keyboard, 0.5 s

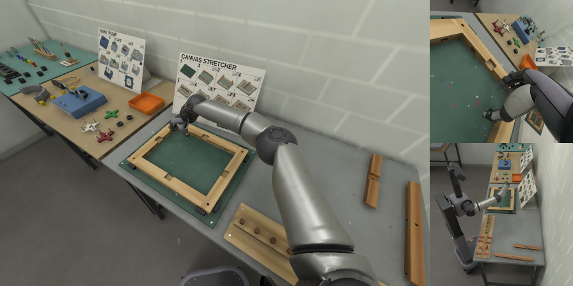R -149 516 495, 0 100 -1, -86 1 51, 54, tips 13 6 104, 18 72 105, 4 73 105, -10 73 102. Base. Head -8 49. Camera 585, 0 76 65, 100 0 0

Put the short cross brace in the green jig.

> a3 f1 B -5 -18 0.0
